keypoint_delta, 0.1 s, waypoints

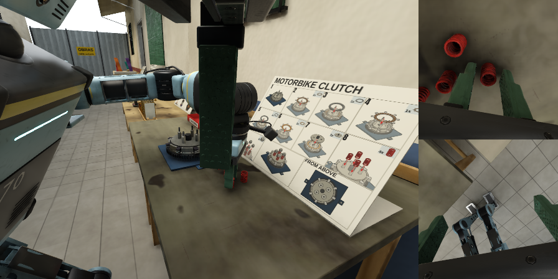R -4 54 60, 0 100 0, -14 0 -99, 110. L 60 282 439, 0 100 0, -35 0 -94, 31. Base. Camera 307, 0 36 93, 100 -1 0

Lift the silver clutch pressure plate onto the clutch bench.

R500500500499499501500500500 L501490500498500500498500500 B499500500
